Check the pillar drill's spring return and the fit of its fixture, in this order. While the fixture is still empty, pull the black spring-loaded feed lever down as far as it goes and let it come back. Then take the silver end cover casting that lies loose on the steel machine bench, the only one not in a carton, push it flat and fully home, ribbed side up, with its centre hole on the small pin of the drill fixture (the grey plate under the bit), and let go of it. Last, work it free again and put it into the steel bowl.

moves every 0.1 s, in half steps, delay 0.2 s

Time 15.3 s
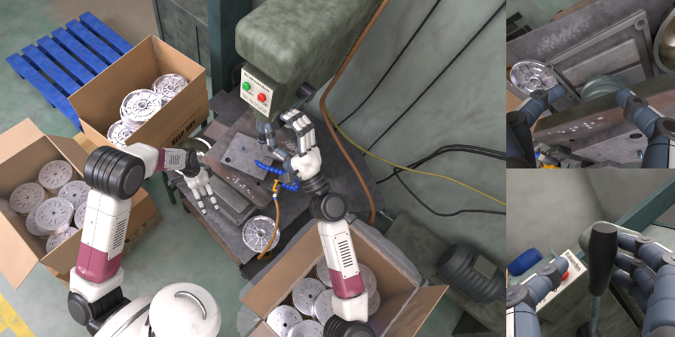C563 R525671372449460576566425504049t500466645i523534646m500533647r477533647e568722256 L475800380526596507475500597056t500537645i523398629m500464647r477398629e433680338

R542442545465502530500 L552558454499524490500e496550541
R539450536471502526500 L557550456498530488500e494552542
R535460524474502523500 L561542462498532486500e493560542
R532476507480502517500 L564542463498532486500e498564540
R534494487485502511500 L564544463498534486500e501568537
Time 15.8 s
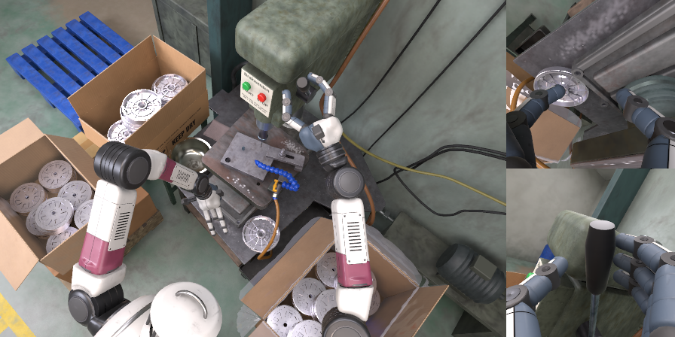C563 R536655383460472587584451523049t500466645i523534646m500533647r477533647e553698258 L489815367535594499497502600056t500537645i523398629m500464647r477398629e433693349

R540506466490502507500 L566544464498534486500e501572535
R533504439 L566538464500534485500e502574531
R526512431498500501500 L561540462500534485500e505578528
R527518441 L562544463498532486500e504586526
R522516457 L555538470498528488500e498580521
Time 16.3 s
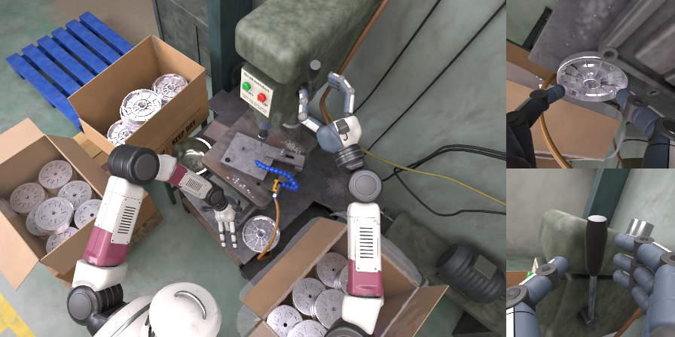C563 R544654374463478590588460526050t500466645i523534646m500533647r477533647e563694245 L506826357543589486528502596056t500537645i523398629m500464647r477397629e435712357

R511508467 L541526478499520490500e500562515
R504502480 L523514486500512494500
R504504492 L508508493499506496500
hold
hold
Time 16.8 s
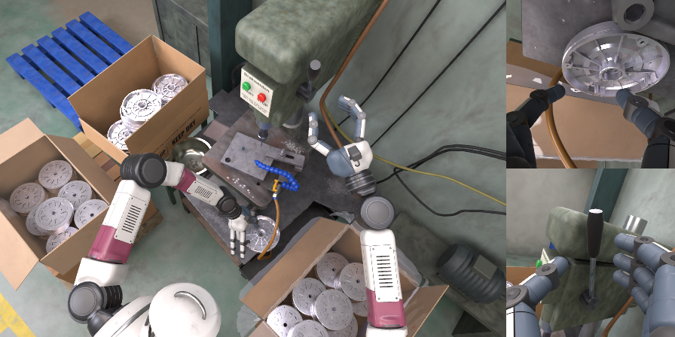C563 R548657365463478590588460527050t500466645i523534646m500533647r477533647e569695237 L518833350547585476546500589056t500537645i523398629m500464647r477398629e436726361

hold
L512512505501496502500t500497500m500504500
L525524511501494504500t500490498i500503503m500516497r500504503
L531532511501492504500t500496499i500500501m500506499r500501500
L531532513503492503500t500500501i500499499m500498500r500499499
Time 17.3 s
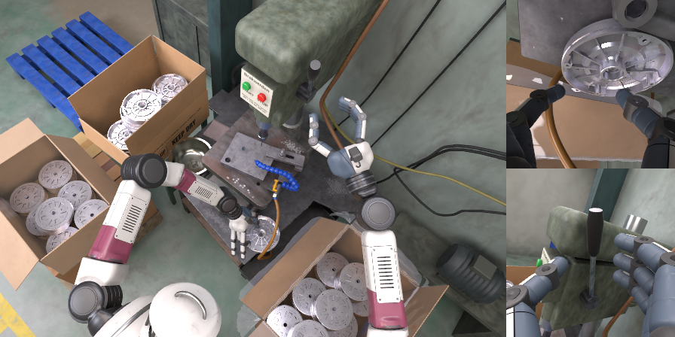C563 R548657365463479590588460527050t500466645i523534646m500533647r477533647e569695237 L519835351547585477545500589053t500536645i523398629m500466647r477398629e438728360

L526532510503492501500t500503501
L520530510m500495501
L513528506500498500500
L508524506i500497497
hold
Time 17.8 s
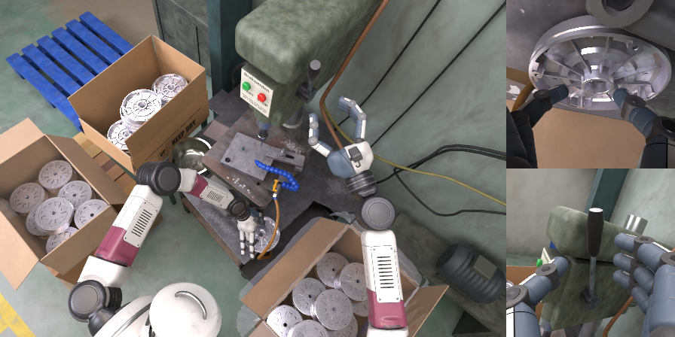C563 R548657365463479590588460527050t500466645i523534646m500533647r477533647e569695237 L526843354546586480540500592049t500534645i523399631m500468646r477397629e445735359

L500506500
hold
hold
Lt500496500i500498498m500504500
Lt500489500m500512500
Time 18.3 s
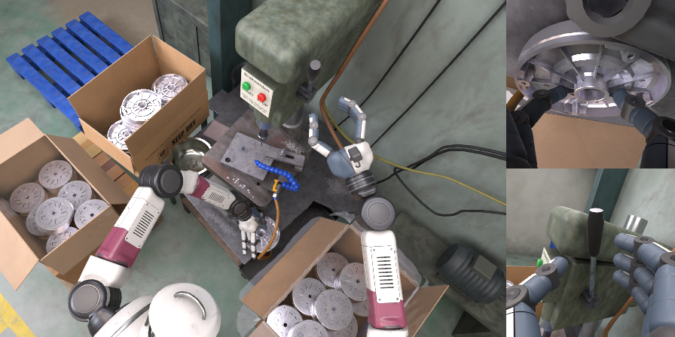C563 R548657365463478590588460527050t500466645i523534646m500533647r477533647e569695237 L527845355547586481539499592049t500534645i523399631m500467646r477397629e446737358

Lt500488500
Lt500489500m500511500
Lt500487497i500499499m500517495r500503503
Lt500477491i500502501m500534484r500505504
L499504498t500468484i500505504m500546472r500506505
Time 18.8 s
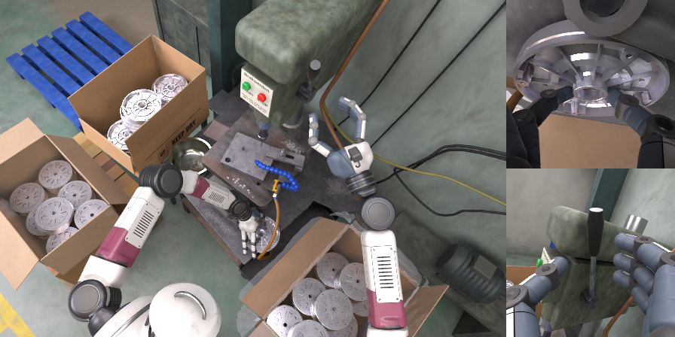C563 R548657365463478590588460527050t500466645i523534646m500533647r477533647e569695237 L527845355547586481539499592032t500526645i523400632m500476647r477398629e446736358

L496496495i500506504r500506505
L493484492t500468484i500504503m500547471r500506505
L489470487t500470487i500503502m500544475r500507505
L486464481t500470486m500545474r500507505
L483464480t500473488i500501500m500542477r500507504
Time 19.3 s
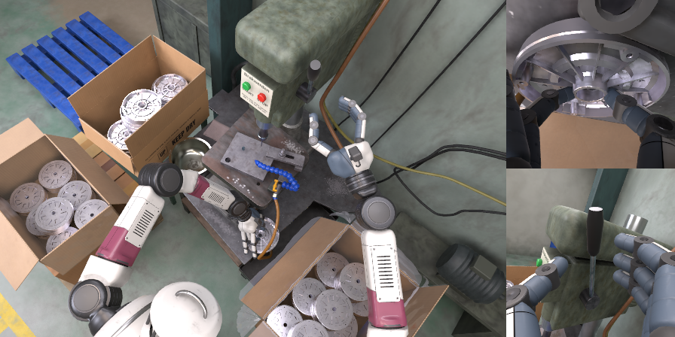C563 R548657365463478590588460527050t500466645i523534646m500533647r477533647e569695237 L526842353546586481539500592029t500524644i523410640m500477646r477407637e445733359

L482466485t500470486m500545474r500507504
L484468490t500468485m500547472r500507504
L487472494r500507504
L493484498r500506503
hold
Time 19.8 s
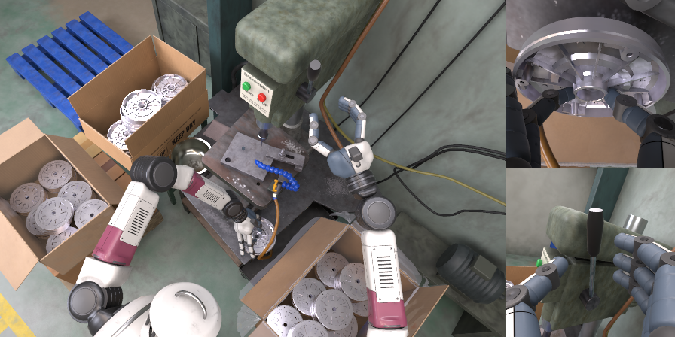C563 R548657365463478590588460527050t500466645i523534646m500533647r477533647e569695237 L522833349547586481539499592029t500524644i523411640m500477646r477417643e442723358

L500498500
L500498500r500502501
L496498501
L478494505500496500500
L455488510501490502500
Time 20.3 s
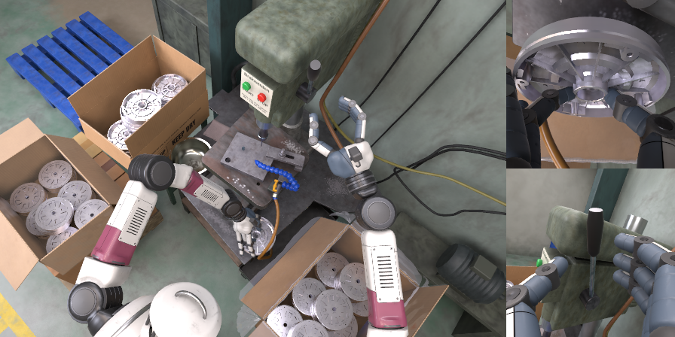C563 R548657365463478590588460527050t500466645i523534646m500533647r477533647e569695237 L521832350546586480540500592029t500524644i523411640m500477646r477422645e442722358

L431482514501484502500
L414474519500480500500
L409462523498480501500
L416450525498480501500
L429432529500482500500
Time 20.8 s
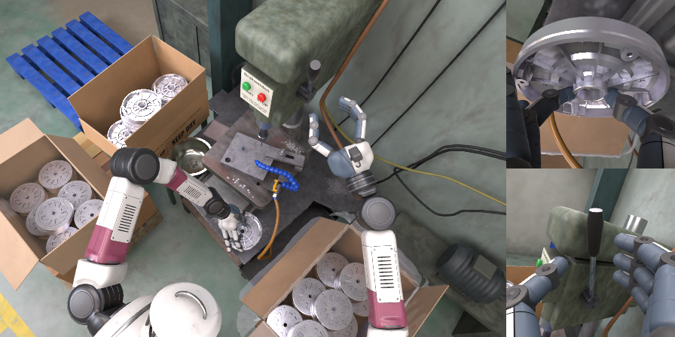C563 R548657365463478590588460527050t500466645i523534646m500533647r477533647e569695237 L503826354549587487526500597029t500524644i523411640m500477646r477422645e428711359

L443414531501482502500
L453404532501484502500
L462404531499486503500e443432459
L473428527498490501500
L485454524500494500500
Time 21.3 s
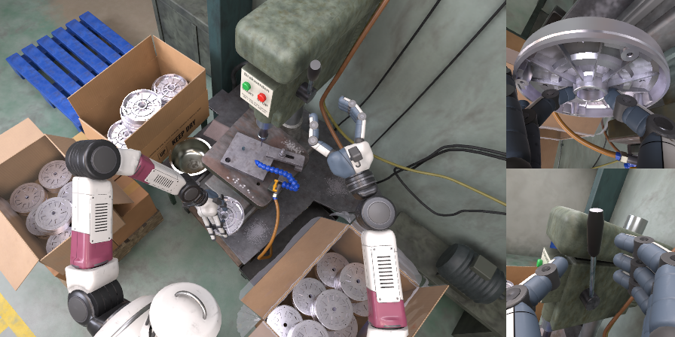C563 R548657365462478590588460527050t500466645i523534646m500533647r477533647e569695237 L488805362550587495510500599029t500524644i523411640m500478646r477422645e409693351

L490468522501496502500
L493468523501496502500
L492468515498498501500e454512500
L490466528500496500500e421550515
L487460565502492499500e423558516
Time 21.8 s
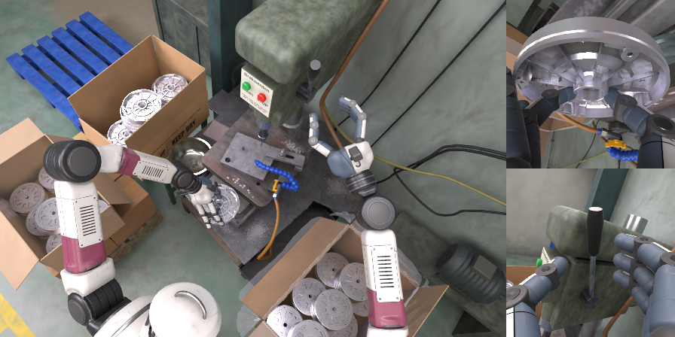C563 R549657365463478590588460527050t500466645i523534646m500533647r477533647e569695237 L485794367549587496506501600029t500524644i523411640m500477646r477422645e401690348

L488458594502492499500
L497466604
R502500499 L503480608500498500500
L506488611
L511488608
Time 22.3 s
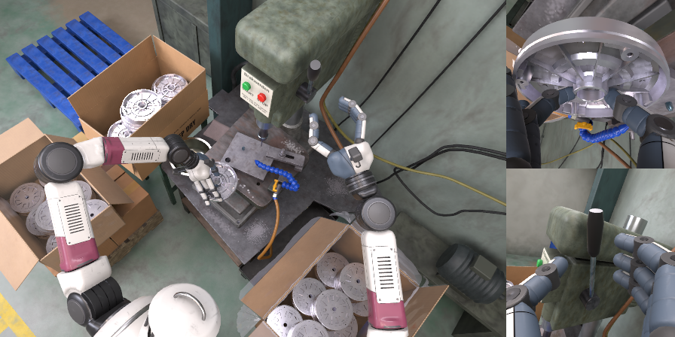C563 R548657365463478590588460527050t500466645i523534646m500533647r477533647e569695237 L483786390550587499502501600029t500524644i523411640m500478646r477422645e392703353

L523488598502498499500
L538492585
L549498568
L557500553
L561500539
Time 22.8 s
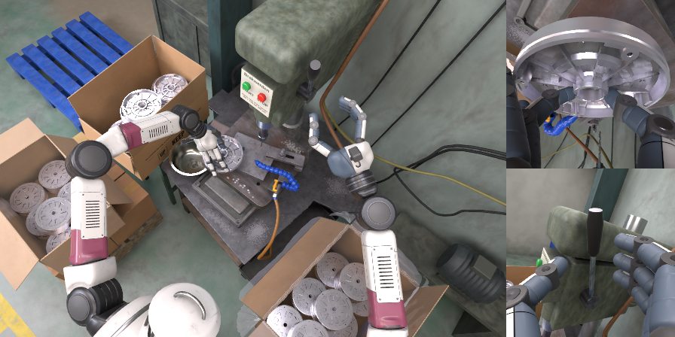C563 R549657365463479590588460527050t500466645i523534646m500533647r477533647e569695237 L489784414549587499501501600029t500524644i523411640m500478646r477422645e408712359

L558502532
L551502528
L540502521
L523500512
hold
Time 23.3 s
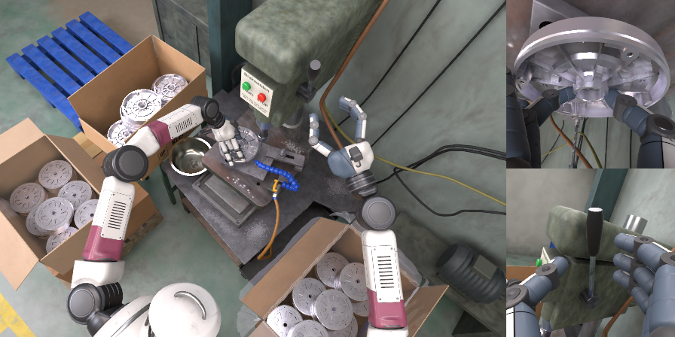C563 R549657365463479590588460527050t500466645i523534646m500533647r477533647e569695237 L503785423549587499501501600029t500524644i523411640m500478646r477422645e427720361

hold
hold
L503502497502500499500
L507508496
L507512496
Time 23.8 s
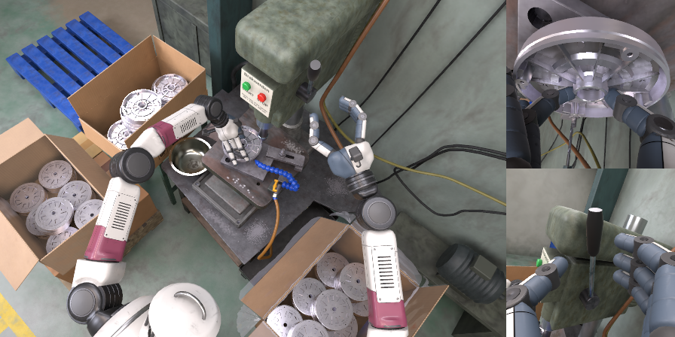C563 R549657365463479590588460527050t500466645i523534646m500533647r477533647e569695237 L505785423550587500501500600029t500524644i523411640m500478646r477422645e428720361

L506514498499500498500
L502516499
L500516500
L499516498
L500518500
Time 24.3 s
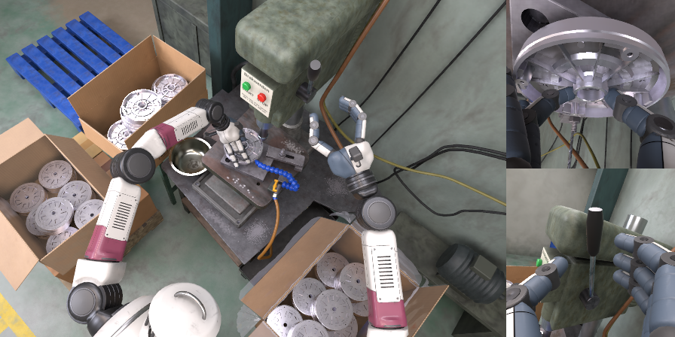C563 R549657365463479590588460527050t500466645i523534646m500533647r477533647e569695237 L506789423551586500501500600029t500524644i523411640m500477646r477422645e429722361

L500526500
L500532500
L500536500499500503500
L497534499
L497526499
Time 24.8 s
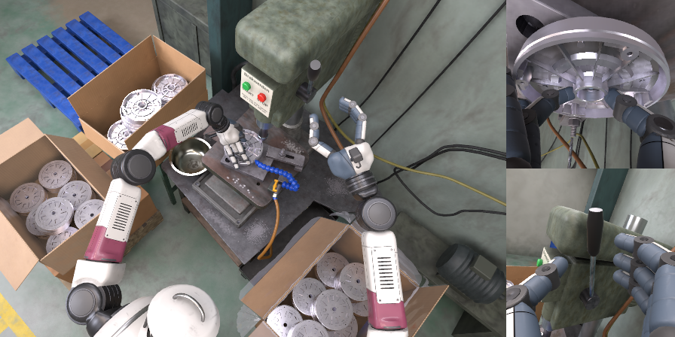C563 R549657365463479590588460527050t500466645i523534646m500533647r477533647e569695237 L506791423551586501500499600029t500524644i523411640m500477646r477422645e429724361

L497524499
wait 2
L498520501t500475490i500499499m500537482
L497514499t500491498i500499500m500514496
L497508499t500501500m500499500
L497504499t500502500m500498500
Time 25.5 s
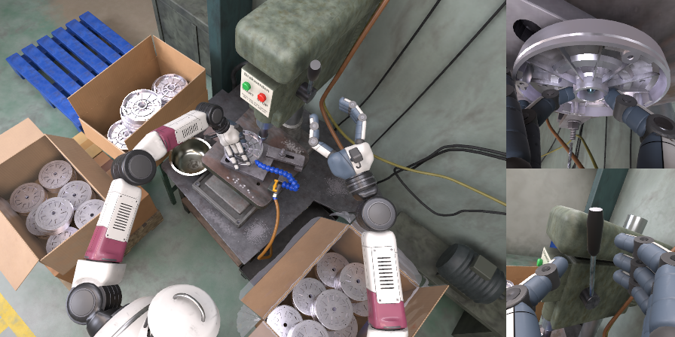C563 R549657365463478590588460527050t500466645i523534646m500533647r477533647e569695237 L506792423551586501500499600029t500524644i523411640m500477646r477422645e429724361

L497502499t500503500m500497500
Lt500504500m500497500
Lt500510500i500494496m500490500r500488493
L500500500t500511501i500491493r500482489
L500490500499500504500t500511501i500491493r500481488
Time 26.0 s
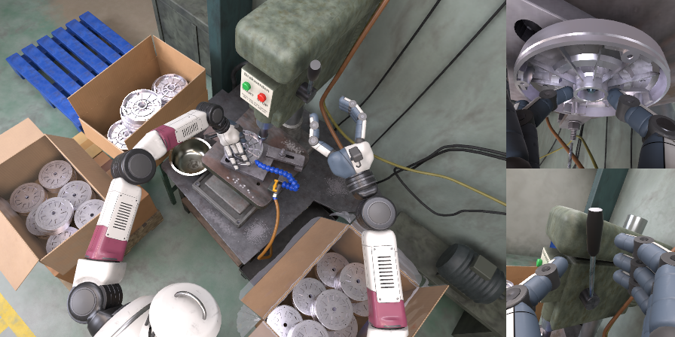C563 R548657365463478590588460527050t500466645i523534646m500533647r477533647e569695237 L506792423551586500500499600037t500528644i523410639m500474646r477422645e429723362

L499478498500500506500t500504501i500493494m500497501r500486490
L495468497501500510500t500499500i500495495m500500501r500492494
L489464497500500513500t500498500i500496497r500495496
L487460500500500515500
L484462501500500515500
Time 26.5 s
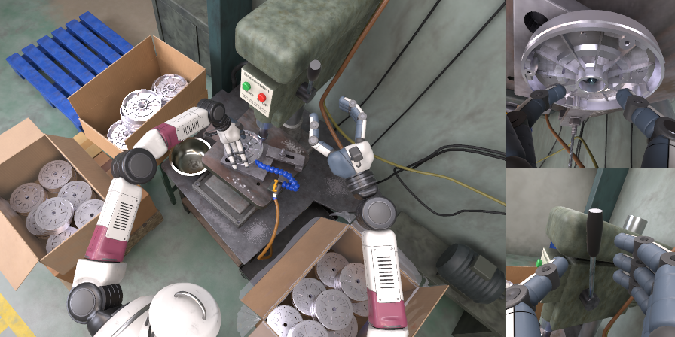C563 R548657365463478590588460527050t500466645i523534646m500533647r477533647e569695237 L505786422546589500501499600054t500537645i523400631m500465647r477400631e431719360

L485466500500500515500
L487474500500500513500
L494484500
L498496501499500503500
hold
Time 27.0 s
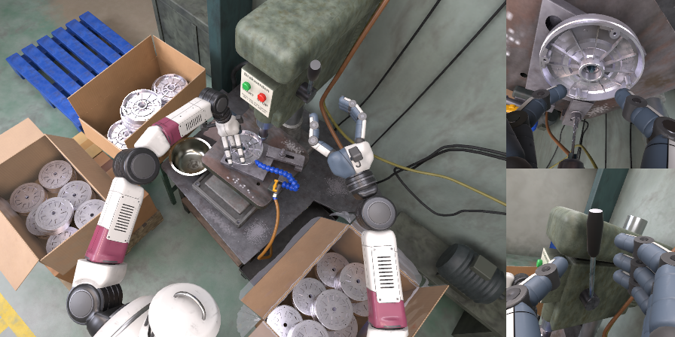C563 R548657365463478590588460527050t500466645i523534646m500533647r477533647e569695237 L501777422535594501501499600052t500536645i523397629m500466647r477398630e434714358

hold
hold
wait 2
L500504500
hold
hold
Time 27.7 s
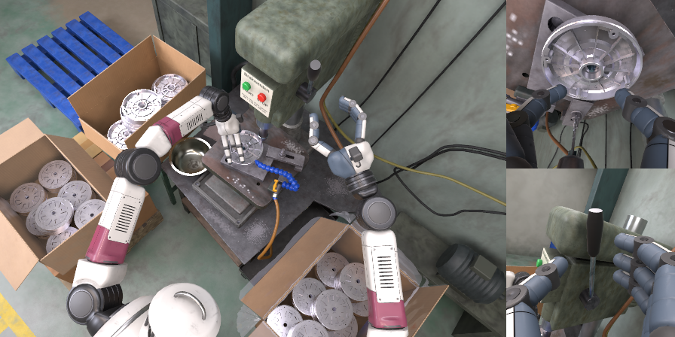C563 R548657365463478590588460527050t500466645i523534646m500533647r477533647e569695237 L501777422535594500501500600052t500536645i523398629m500466647r477398630e434714358

hold
L506516500t500498500m500501500
L515532500
L519542500t500499500
L521542500
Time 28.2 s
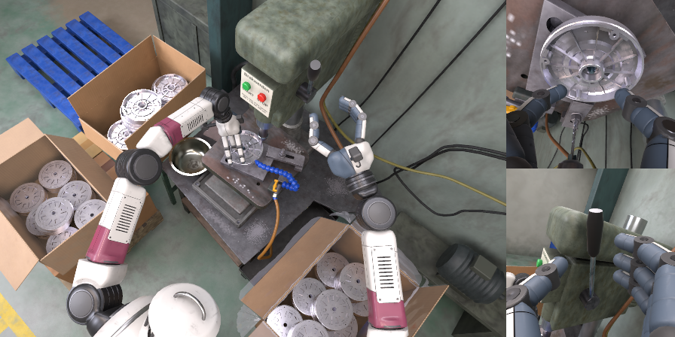C563 R548657365463478590588460527050t500466645i523534646m500533647r477533647e569695237 L502781422535594500501500600051t500535645i523398629m500467647r477398630e436716358

L516538499500500500500
L510536499
L506532500
L504528501
hold
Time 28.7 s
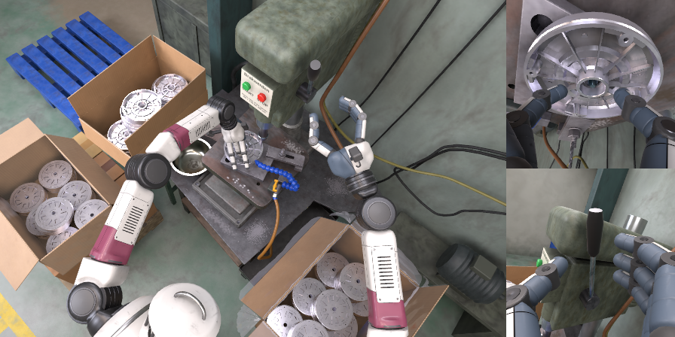C563 R548657365463479590588460527050t500466645i523534646m500533647r477533647e569695237 L506790422534594500501500600051t500535645i523398629m500467647r477398630e440723359

L500508500
hold
hold
Lt500496500m500504500
Lt500488500m500512500
hold
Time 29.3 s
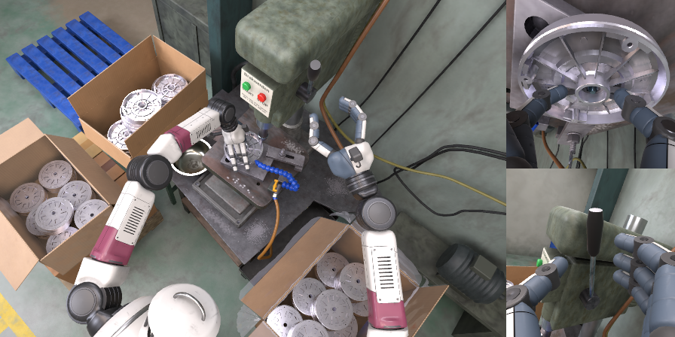C563 R549657365463478590588460527050t500466645i523534646m500533647r477533647e569695237 L506792422535594500501500600050t500535645i523398629m500467646r477398630e440724359

Lt500488500m500512500
Lt500487496i500502502m500518494r500502502
Lt500475490i500505504m500535483r500505504
Lt500466483i500506505m500546471r500506505
L497502499t500467484i500506505r500506505
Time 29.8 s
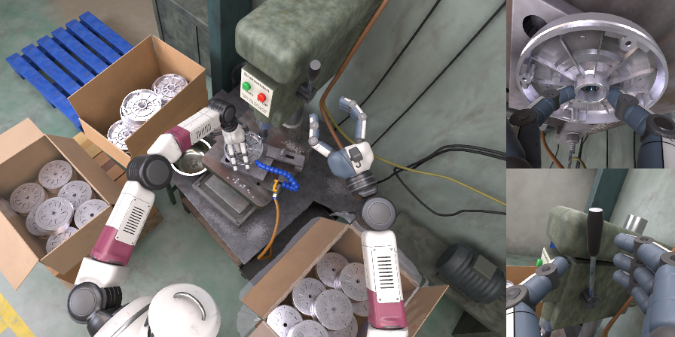C563 R549657365463478590588460527050t500466645i523534646m500533647r477533647e569695237 L506792423535594501501499600030t500526645i523399631m500478646r477399631e440724359

L497496499t500467484i500506505m500546472r500506505
L497490499i500506505r500506505
L497484499i500507505r500506504
L497478499
L499472498500500500500r500503502
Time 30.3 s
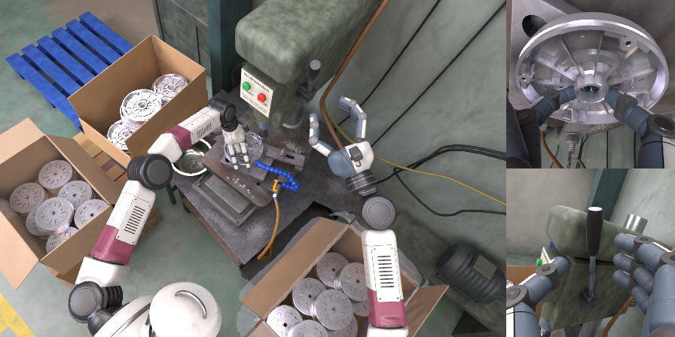C563 R549657366463479590588460527050t500466645i523534646m500533647r477533647e569695237 L506791423534594500501500600029t500525644i523408638m500478646r477409638e440723359

L499472498i500502501m500546471r500505503
L497470497
L491474499i500502501r500503502
L487492500i500504502r500502501
L492504501
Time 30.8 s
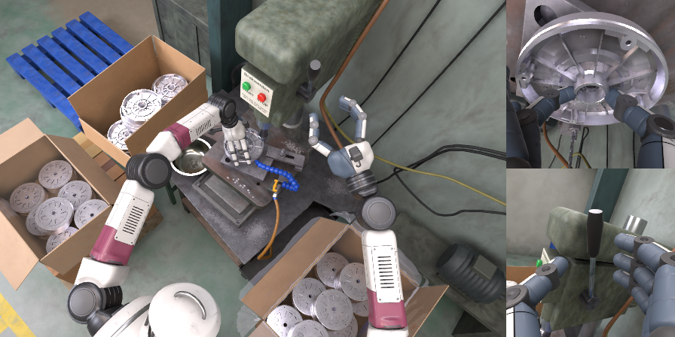C563 R548656365463478590588460527050t500466645i523534646m500533647r477533647e569695237 L505784422534594500501500600029t500525644i523413641m500478646r477415642e439720358

Li500504502
Li500504502r500501501
L500498500
L498500501i500503501r500501500
L482498502500498500500i500503501r500498498
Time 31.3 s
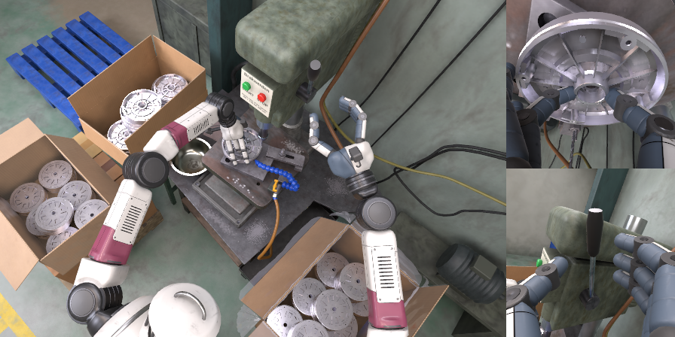C563 R548657365463478590588460527050t500466645i523534646m500533647r477533647e569695237 L504785422534594500501500600029t500525644i523418643m500478646r477416643e438719358

L458496501500496500500
L433494500500494500500i500504502r500502501
L417496503500492500500
L408498506498488501500
L404500508498484501500
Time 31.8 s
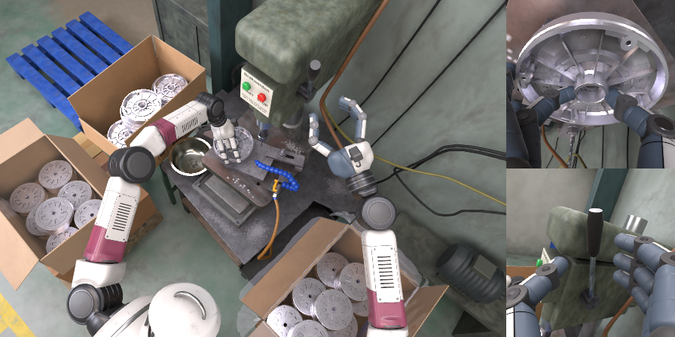C563 R549657365463478590588460527050t500466645i523534646m500533647r477533647e569695237 L492784423534594502496499600029t500525644i523419644m500478646r477417643e425713359

L400502509500480500500
L398502509500478500500
L396504510498476501500
L398510509499474503500
L407528511497474503500
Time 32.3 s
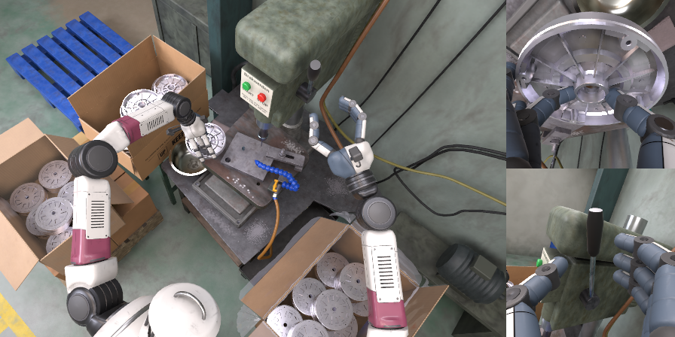C563 R549657365462478590588460527050t500466645i523534646m500533647r477533647e569695237 L465785425534594507478500598029t500525644i523419644m500478646r477419644e403708357

L421548508493474504500e460522500
L448570508489476504500
L473586507487480504500
L489592504487482506500
L497590503487484506500
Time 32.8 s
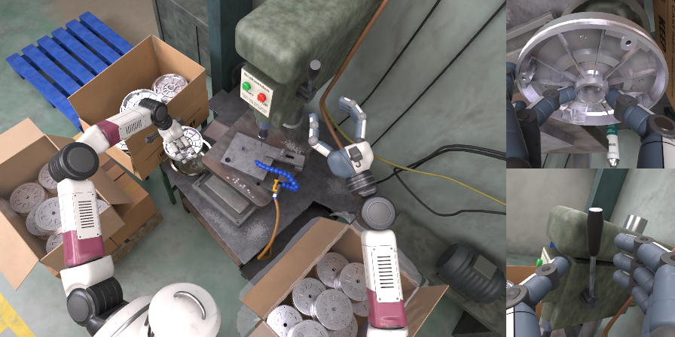C563 R549657365463479590588460527050t500466645i523534646m500533647r477533647e569695237 L448800427529595507457506590029t500525644i523419644m500478646r477419644e396714358

L502584506487486504500
L507578510487488504500
R500500500 L516564518489492504500
L522550522492496502500
L521542521494500502500
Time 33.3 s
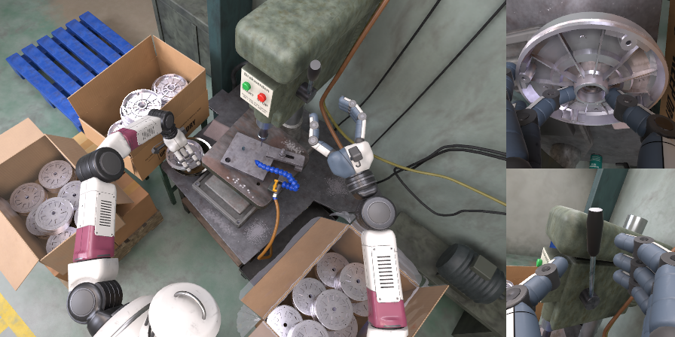C563 R549657365463479590588460527050t500466645i523534646m500533647r477533647e569695237 L449821430524597498446515583029t500525644i523419644m500478646r477419644e409731363

L518538515496500501500
L509532508
L503524503
L500512500500500500500
hold
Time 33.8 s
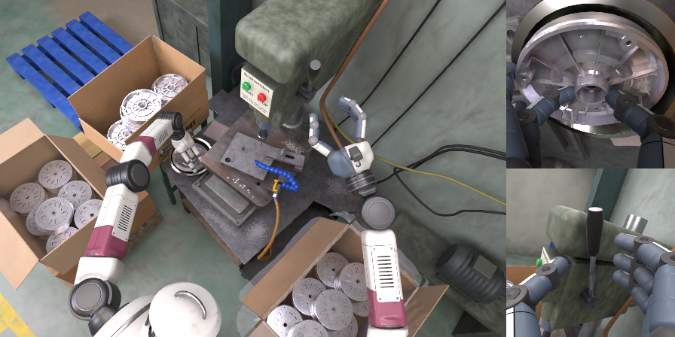C563 R548657365463479590588460527050t500466645i523534646m500533647r477533647e569695237 L452831433524597495445517582029t500525644i523419644m500478646r477419644e420746364

hold
hold
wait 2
L499498503
L499496503
hold
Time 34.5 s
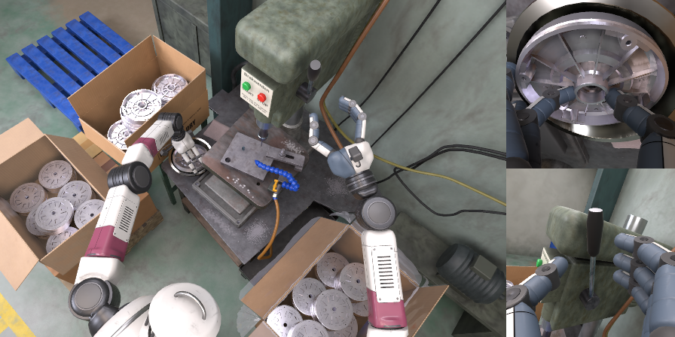C563 R548657365463479590588460527050t500466645i523534646m500533647r477533647e569695237 L452832433524597495445517582029t500525644i523419644m500478646r477419644e421747363

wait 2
L500500500t500483494i500502501m500526489
Lt500499500i500500501m500501500
Lt500502500i500501500m500499500
Lt500502500i500501500m500498500
Lt500503500i500499499m500497500
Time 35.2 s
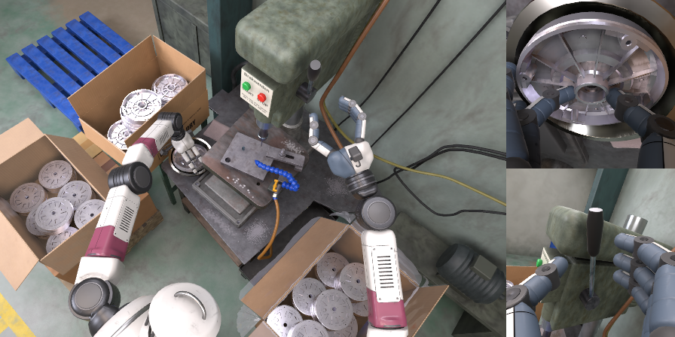C563 R548657365463479590588460527050t500466645i523534646m500533647r477533647e569695237 L452832433524597495445517582033t500527645i523418644m500476646r477419644e421747363

Lt500507500i500493496m500492500r500494497
Li500487493m500492500r500488492
Li500487492r500488492
Li500487491m500497500r500489492
Li500490492r500489492
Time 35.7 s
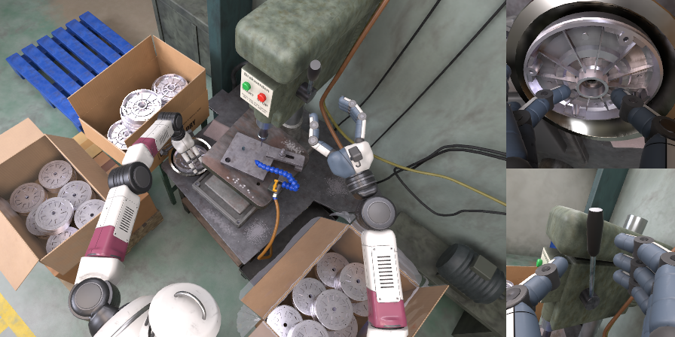C563 R548657365463479590588460527050t500466645i523534646m500533647r477533647e569695237 L452831433523597495445517582046t500533644i523409638m500469646r477410638e421747363

L497492499r500491493
L494478494i500496496
L488460489502500499500
L483448478i500498499
L478438469504502499500
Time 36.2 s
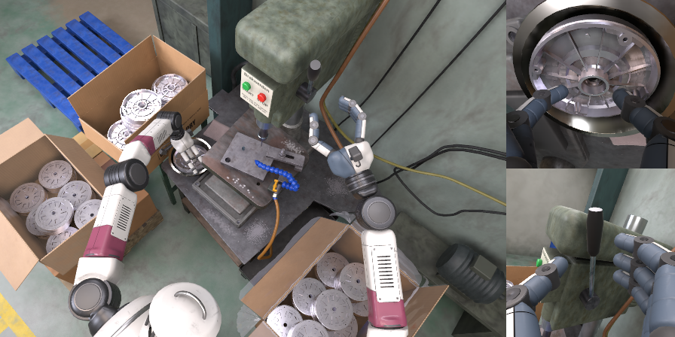C563 R548657365463478590588460527050t500466645i523534646m500533647r477533647e569695237 L451827432524597496445517582048t500534644i523399630m500468646r477398630e416740364

L476432459506504498500r500499499
L477424453508506498500r500496497
L473424448508506498500
L470426446508506498500
L470428445508506498500
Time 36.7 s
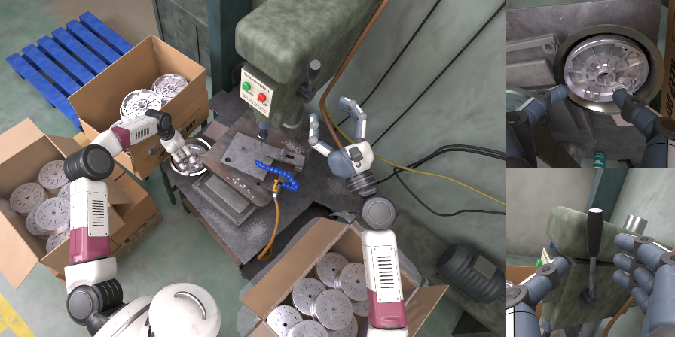C563 R548657365462478590588460527050t500466645i523534646m500533647r477533647e569695237 L445809421525597502449512585048t500534644i523397629m500468646r477397629e396716359

L472436452508506498500e425458457
L485458461504506499500e426508471
L491474473502504499500e413574484
L489484491e434578492
Le471538495
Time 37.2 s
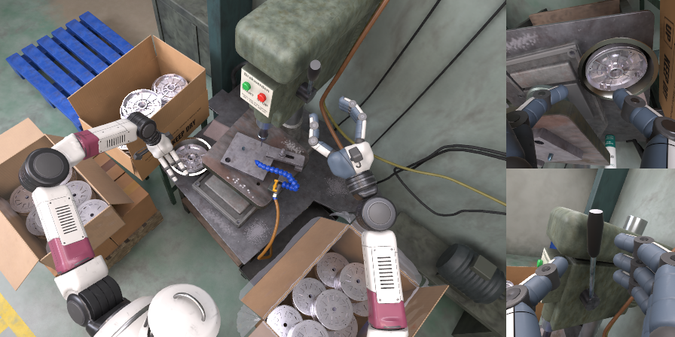C563 R549657365463479590588460527050t500466645i523534646m500533647r477533647e569695237 L440795410528596506453508588048t500534644i523397629m500468646r477397629e374714349

hold
hold
L499502503500500500500
hold
hold
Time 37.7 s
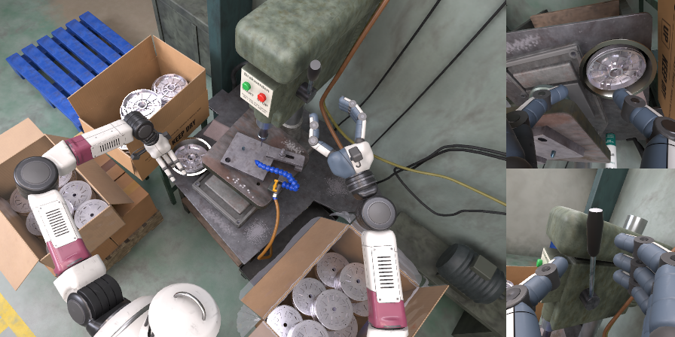C563 R548657365463479590588460527050t500466645i523534646m500533647r477533647e569695237 L439794410528596507453508588048t500534644i523397629m500468646r477397629e371719349

hold
L500502500
hold
hold
hold
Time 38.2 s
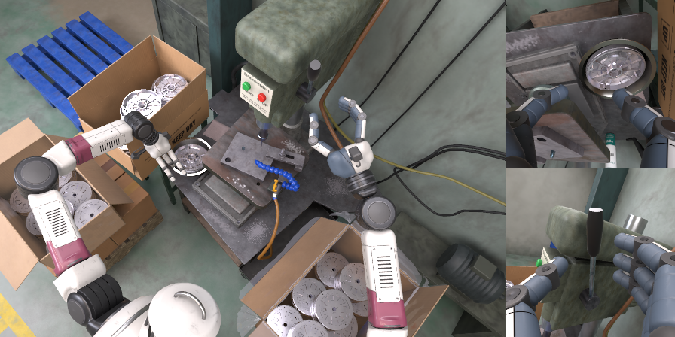C563 R548657365463479590588460527050t500466645i523534646m500533647r477533647e569695237 L438794410528596507453508588048t500534644i523397629m500468646r477397629e371719349

hold
hold
hold
hold
hold
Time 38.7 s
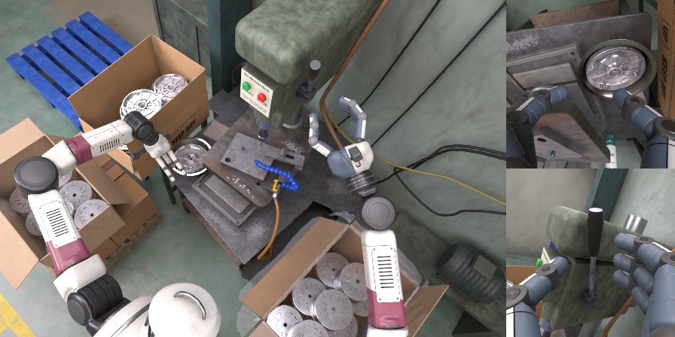C563 R548657365463478590588460527050t500466645i523534646m500533647r477533647e569695237 L438794410528596507453508588048t500534644i523397629m500468646r477397629e371719349

hold
hold
hold
hold
hold
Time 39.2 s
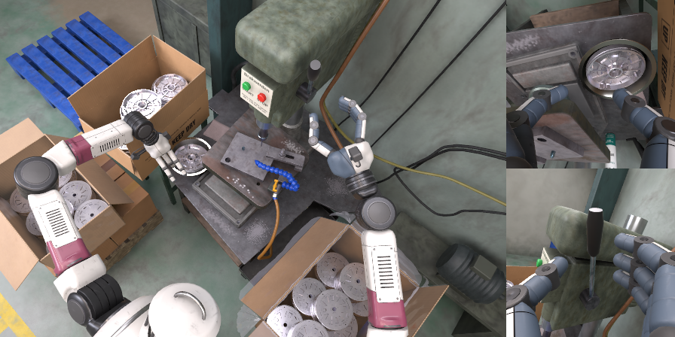C563 R548657365463478590588460527050t500466645i523534646m500533647r477533647e569695237 L438794410528596507453508588048t500534644i523397629m500468646r477397629e371719349

done
